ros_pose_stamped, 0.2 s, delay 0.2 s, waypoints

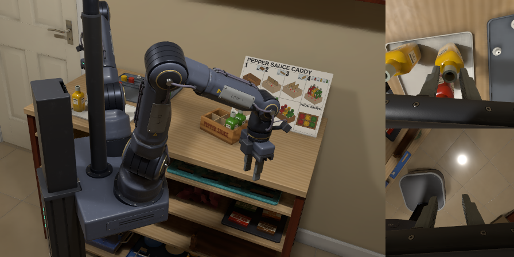R 350 -330 242, 0 0 -100, 0 -100 0, 40. L 123 696 120, 0 0 -100, 90 44 0, 32. Base. Camera -283 -1138 962, 40 77 -50, 90 -42 7
right_pose: {position: {x: 0.3496, y: -0.3301, z: 0.2417}, orientation: {x: -1.000, y: 0.001, z: 0.001, w: 0.000}}
right_gripper: {position: 0.0399}
left_pose: {position: {x: 0.1227, y: 0.6964, z: 0.1204}, orientation: {x: 0.529, y: 0.849, z: -0.001, w: 0.002}}
left_gripper: {position: 0.0320}
base: {forward: 0.0000, left: 0.0000, turn_left: 0.000}

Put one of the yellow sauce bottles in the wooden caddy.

right_pose: {position: {x: 0.3502, y: -0.3308, z: 0.2413}, orientation: {x: -1.000, y: 0.001, z: 0.001, w: 0.001}}
left_pose: {position: {x: 0.1224, y: 0.6969, z: 0.1209}, orientation: {x: 0.529, y: 0.849, z: -0.002, w: -0.001}}
left_gripper: {position: 0.0002}
base: {forward: 0.0001, left: -0.0003, turn_left: -0.001}
